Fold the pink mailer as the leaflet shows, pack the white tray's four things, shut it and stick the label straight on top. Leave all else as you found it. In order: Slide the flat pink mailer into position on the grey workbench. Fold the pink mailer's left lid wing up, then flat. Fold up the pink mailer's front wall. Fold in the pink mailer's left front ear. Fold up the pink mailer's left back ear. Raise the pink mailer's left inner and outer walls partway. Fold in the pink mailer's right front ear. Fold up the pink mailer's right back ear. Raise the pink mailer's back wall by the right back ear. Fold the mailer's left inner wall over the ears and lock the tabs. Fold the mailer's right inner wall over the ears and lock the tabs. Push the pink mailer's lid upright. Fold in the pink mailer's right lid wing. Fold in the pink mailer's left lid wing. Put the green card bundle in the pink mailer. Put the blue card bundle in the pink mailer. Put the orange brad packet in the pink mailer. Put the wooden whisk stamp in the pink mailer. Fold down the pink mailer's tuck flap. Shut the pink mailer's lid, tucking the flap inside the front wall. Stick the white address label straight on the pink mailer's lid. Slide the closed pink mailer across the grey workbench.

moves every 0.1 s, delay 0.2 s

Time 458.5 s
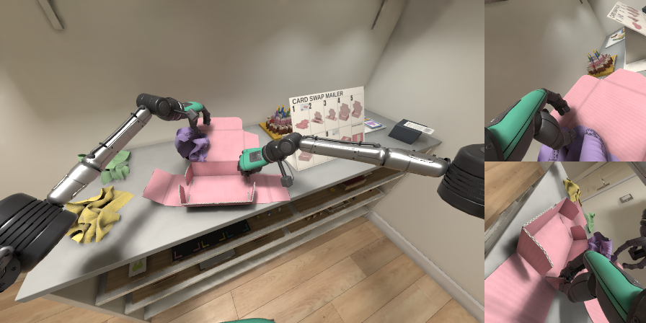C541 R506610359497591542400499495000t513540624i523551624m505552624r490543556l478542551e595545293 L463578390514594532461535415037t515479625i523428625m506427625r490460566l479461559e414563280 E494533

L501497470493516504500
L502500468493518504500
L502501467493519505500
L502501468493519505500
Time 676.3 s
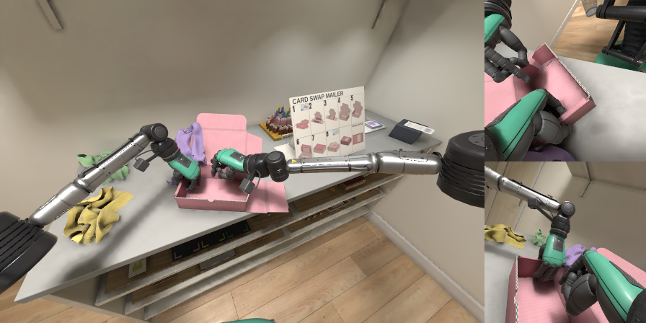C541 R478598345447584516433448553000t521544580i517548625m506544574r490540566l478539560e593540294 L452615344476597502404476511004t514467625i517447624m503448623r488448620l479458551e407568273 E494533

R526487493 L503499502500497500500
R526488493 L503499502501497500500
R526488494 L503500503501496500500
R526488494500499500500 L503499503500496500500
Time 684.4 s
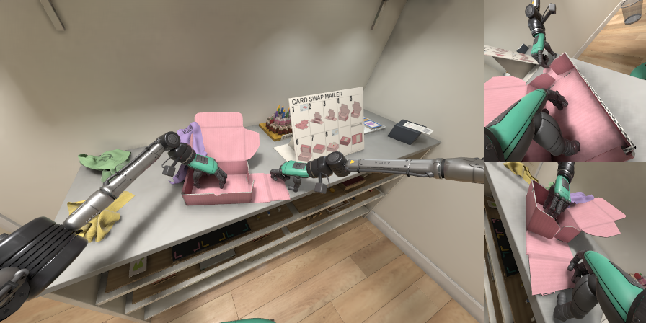C541 R540623357483598511416479550029t516516607i516578608m506543574r490540566l479539560e608535283 L471619352501600501401501490070t515497624i524412625m507413625r490460567l479461560e416574276 E494533

R500503501 Lt500498500i500501500
L499503500
L500504500t499498501m500498501
R500504501 L500506501m500499501
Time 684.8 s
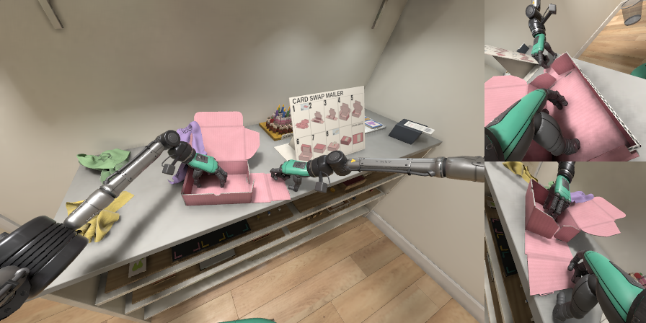C541 R540622356483598511416480551029t517516607i516578608m506543574r490540566l479539560e608535282 L472618352501600501401501490070t516495624i524411625m506410625r490460567l479461560e416574276 E494533

R500506501t498499500 L500509501
R500507501 L499511501
L499513501t499498500
hold
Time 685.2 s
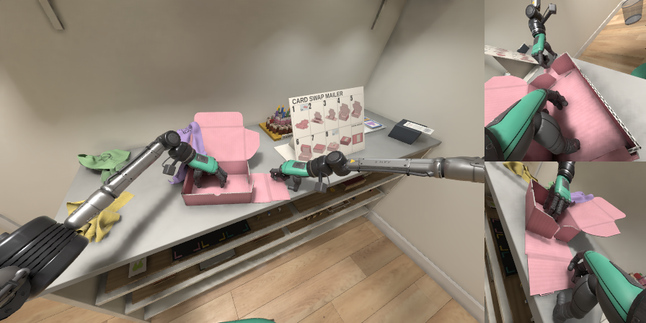C541 R540623357483598511416479551029t516516607i516578608m506543574r490540566l479539560e608535283 L472619352501600501401501490070t516496625i524411625m506411626r490460567l479461560e416574276 E494533

hold
R497505502 Lt498497500
R494504501
R491504501 Lm500498501
R491504501 L498513500t498496500
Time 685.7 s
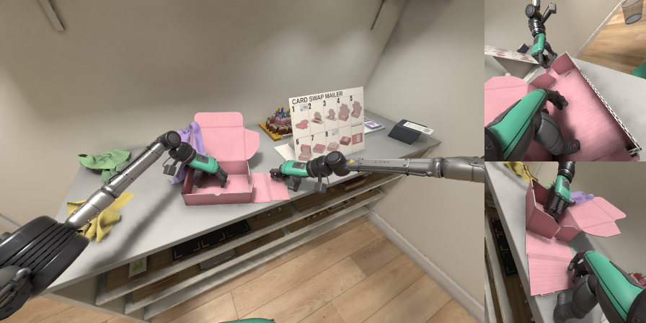C541 R539622357483598511416480551030t515516607i516578608m506543574r490540566l479539560e608535284 L472619353501600502401501489070t516496624i524411625m506412625r490460567l479461560e416574276 E494533

R492503501
Rt503501500 Lt498495500
R495499501500500502500
R495495501501500504500t504503499 Lm501497501
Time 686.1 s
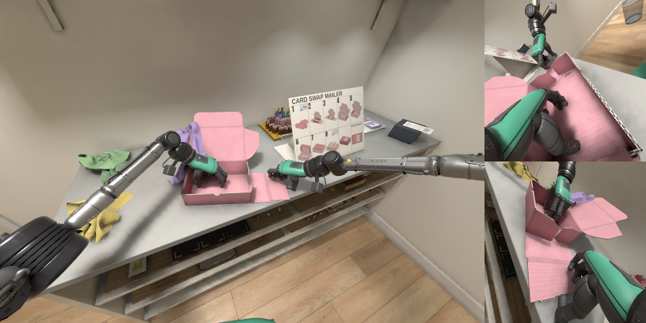C541 R537622357483598511416480551032t513514607i516578608m506543574r490540566l479539560e606534284 L472619352501600502401501489070t516497624i524412625m506412625r490460567l479461560e416574276 E494533

R495490500502500505500t505503499 Lt498494500
R493486500502500505500t505504498 Lt497493501
R491484500502500505500t506505498 Lm500496501
R488483500503500506500t506505497
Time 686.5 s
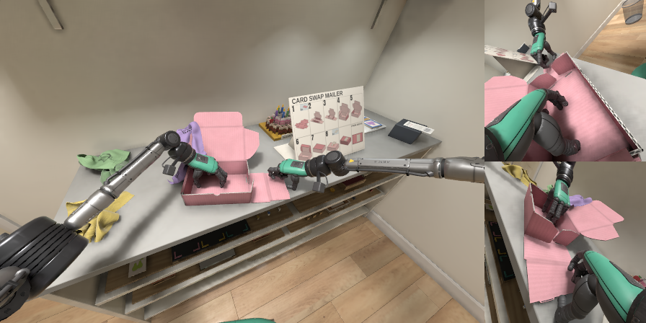C541 R537619356479597513417475550032t513513608i516578608m506543574r490540566l479539560e609535281 L472619352501600501401501489070t516497624i524412625m507412625r490460567l479461560e416574276 E494533

R487484500503500506500 Lt497492500i499500500
R485485500503500506500
R482487499503500506500 Lt497492500
R483491499503500506500
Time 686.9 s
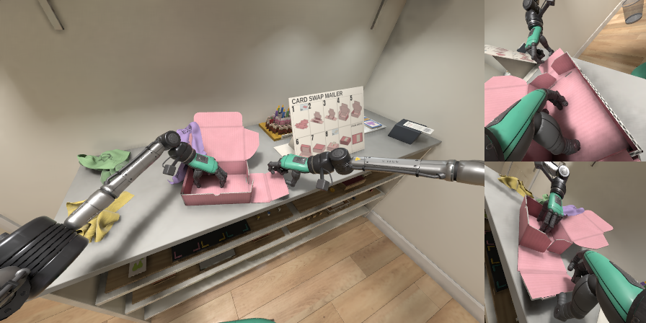C541 R534612356472594518419467549028t516517606i516578608m506543574r490540566l479539560e611536279 L471619352501600501401501489070t515497624i524411625m506412625r490460567l479461560e416574276 E494533

R489496500 Lt497492500
R496498502t501499500
Rt500498500
Rt499498500 Li500501501m500497502
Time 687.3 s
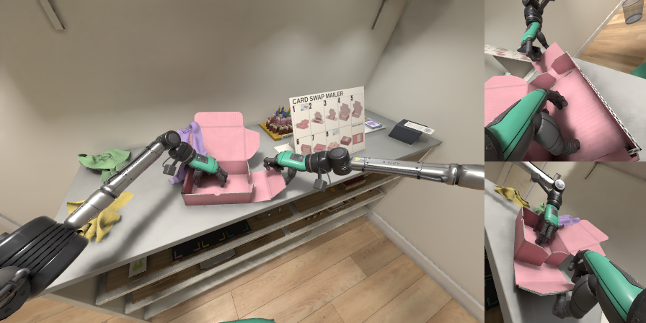C541 R529608356466592521421460547027t519519606i516578608m506543574r490540566l479539560e613538278 L472619352501600501401501489070t515495624i523411625m506411625r490460567l479461560e416574276 E494533

Rt499498500 Lt497492501
Rt499498500
R500502502t499498500 Lm500498501
R499503503t499498500 Lt499492500m500501500r500500499
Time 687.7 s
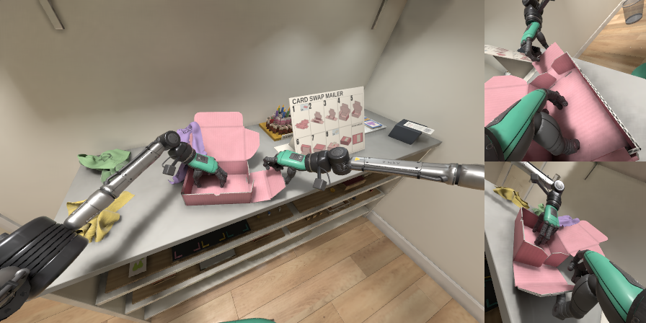C541 R529608356466592521421460547029t518517607i516578608m506543574r490540566l479539560e613538278 L472619352501600501401501489069t515495625i523411626m506411626r490460567l479461560e416574276 E494533

Rt499499500 Lt500485499i500504500m500507499r500500497l500500498
R499502503 Lt501474497i500510499m500512498l501500497
Rt499500499 Lt501469496i499512499m500513498r500500497
Lt501476498m500505499r500500497l501499497
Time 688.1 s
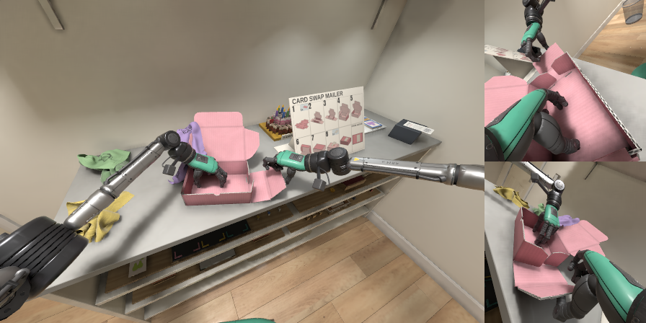C541 R529609356466592521421460547030t516515607i516578608m506543574r490540566l479539560e612538278 L472619352501600501401501489067t515495624i523411626m506415625r490460565l479461559e416574276 E494533

R502502502498498498500 Lt500493500i500504500m500496501r500500497
R508506503496493493500 Lt500507501i500500501m500493501r500500497l500500498
R514510504494489489500t500500499 Lt500511501i500498500m500493501r500500497l500500498
R519514502494487489500 Lt500512502m500495501l500500498
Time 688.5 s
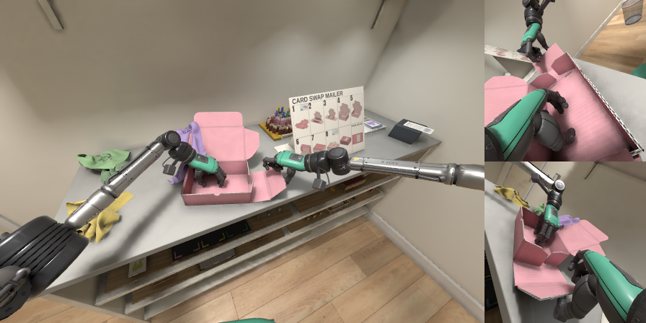C541 R529609356467593519420462546030t516516607i516578608m506543574r490540566l479539560e611536279 L472619352501600501401501490043t516477623i523417625m506420624r490460561l479460555e416574276 E494533

R519517499496486492500 Lt500513501i500496500r500499499l500499499
R514520497498485495500 Lt499514501i500495500m500498500r500498500l500499500
R506519498499485497500 Lm500497500r500498502l500500502
R496515499500485499500t500499500 Lt499514502r500500502
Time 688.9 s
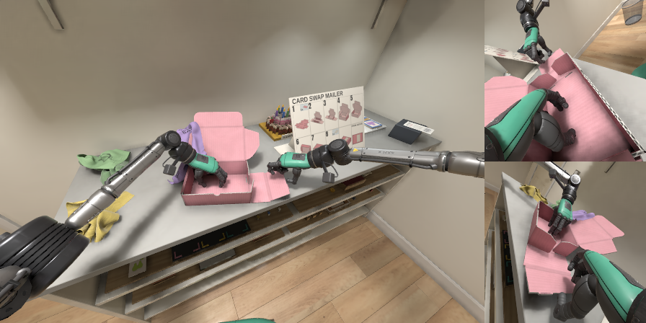C541 R537615355477597508408476531029t516516607i516578608m506543574r490540566l479539560e608537283 L472619352501600501401501490046t516478623i523417625m506416625r490460559l479460553e416574276 E494533

R488506500500487501500t500499500 Lt500514502r500500503l501501503
R481495501500491501500
R479484502500496502500 Li501498500r500500502
R479477502500498503500t500501500 Ll500500501
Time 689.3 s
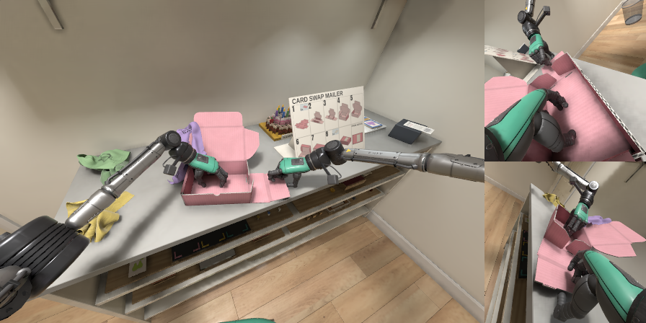C541 R535619354477597503404476512030t516515607i516578608m506543574r490540566l479539560e603540287 L472619352501600501401501490051t516480623i523414625m506413625r490459562l479460556e416574276 E494533

R481476501500499503500 Lt499514501r500501501l500500501
R482475500500500504500 Ll500500501
R482476500500501504500 Lr500500501
R480478500500500505500 Ll500500501
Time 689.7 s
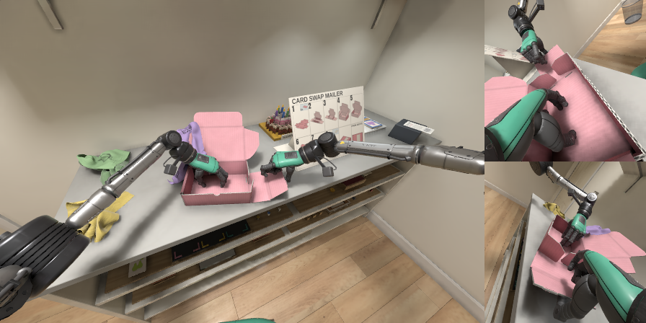C541 R527610354473596503404473509030t516516607i516578608m506543574r490540566l479539560e602537288 L472619352501600501401501490052t516480623i524413625m506413625r490460564l479461557e416574276 E494533

R476481500500500505500
R474484500500500506500t501501499
R473486500501500506500 Lm500499500
R473488499501500506500
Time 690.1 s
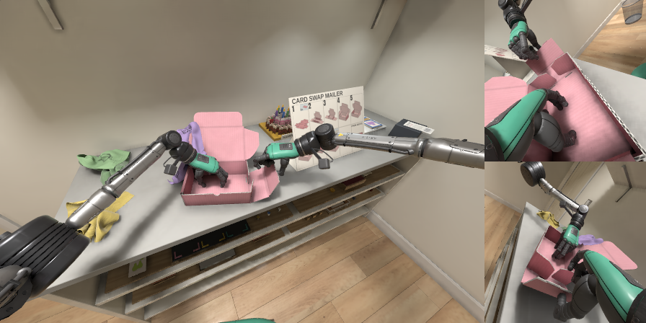C541 R518601353466594504407466510030t516516607i516578608m506543574r490540566l479539560e601535289 L472619352501600501401501490052t516480623i524413625m506413625r490459564l479461558e416574276 E494533

R472490499500500506500
R470496499500500505500
R470500499500500505500
R471503500500500505500m500500499
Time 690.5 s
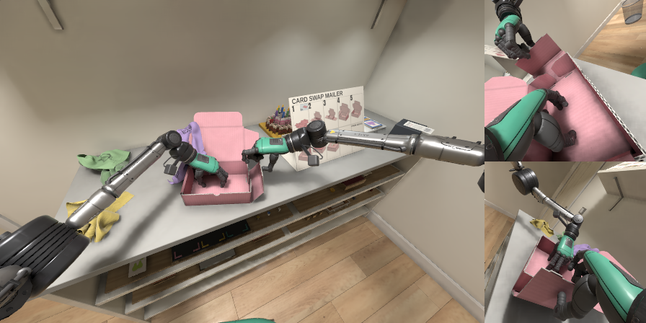C541 R507595353458591504410458509029t516516607i516578608m506544575r490540566l479539560e599536291 L472619352501600501401501490052t516480623i524413625m506413625r490459564l479461558e416574276 E494533

R480503501
R501501502t499499500
R520501503500501499500m501500500
R531501503
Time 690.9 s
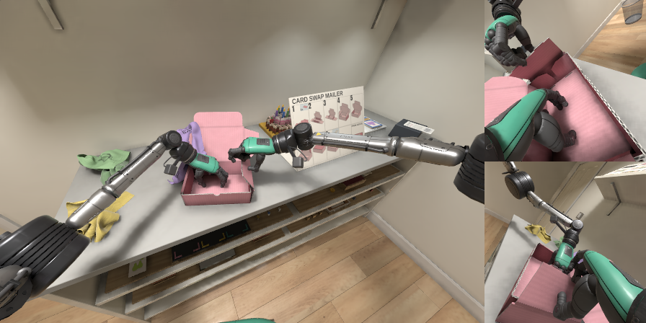C541 R498595352454589504412454509029t516517606i516578608m506544574r490540566l479539560e596538292 L472619352501600501401501490052t516480623i524413625m506413625r490459564l479461558e417574276 E494533

R532503503500500498500e513495490
R532507504499499498500
R530511504499500497500
R530516504499500497500
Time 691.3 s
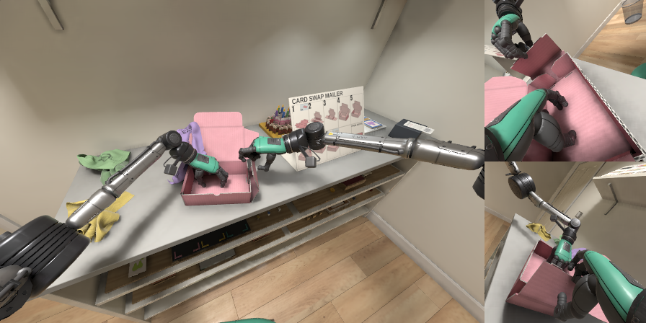C541 R510595353455589505411455509029t515516607i516578608m507544574r490540566l479539560e602537288 L472619352501600501401501490053t516480623i524413625m506412625r490459564l479461558e416574276 E494533

R527519504m499500501
R524519503499500498500m499500502
R519511503499500498500
R513495503
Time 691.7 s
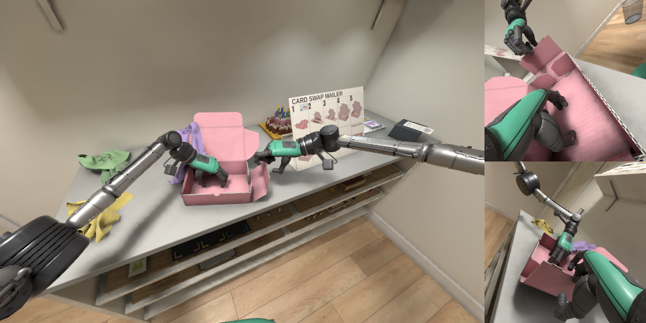C541 R523600354457590505410457509029t515516607i516578608m506543573r490540566l479539560e605539285 L472619352501600501401501490053t515480623i524413625m506412625r490459564l479461558e416574276 E494533

R512482502500498499500m500500502
R517478502500496501500
R526483501499492503500m500500499
R537494499499488505500
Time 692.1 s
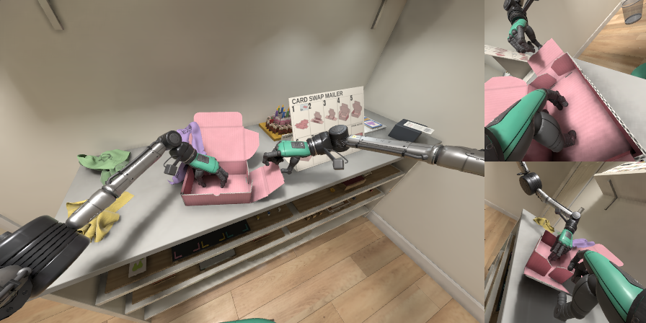C541 R529597354458591504409458508029t515516607i516578608m506543575r490540566l479539560e607537283 L472619352501600501401501490053t516480623i524413625m506412625r490459564l479461558e417574276 E494533

R541503498499486505500
R536508501500487505500
R525507503500490504500
R512505503
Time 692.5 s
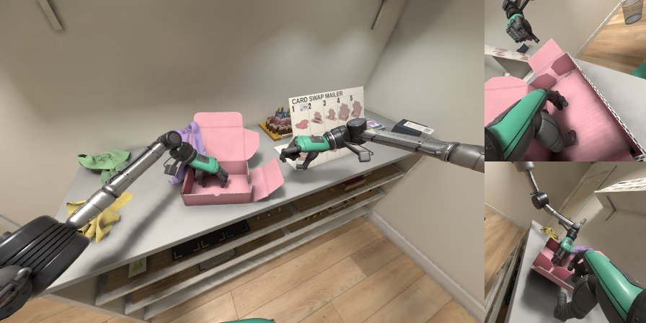C541 R544594353452588497412452494029t515516607i516578608m506543574r490540566l479539560e606540284 L472619352501600501401501490053t515480623i524413625m506412625r490459564l479461558e416574276 E494533

R502502502499498500500
hold
hold
hold
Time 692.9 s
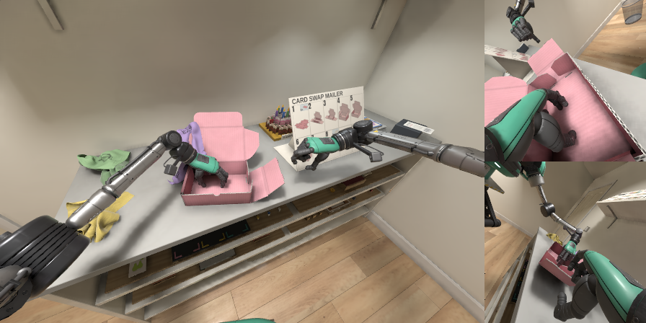C541 R549596353450586493415449488029t515516607i516578608m506543574r490540566l479539560e604542286 L472619352501600501401501490053t516480623i524413625m506412625r490459564l479461558e416574276 E494533

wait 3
Rt501499500i500500501
Rt502497506i500505508m500500508
Rt502489514i502515515m499508528
Rt500480516i505522515m499535546
Rt496476509i505519507m500557539
Rt500484502i506509501m501551519
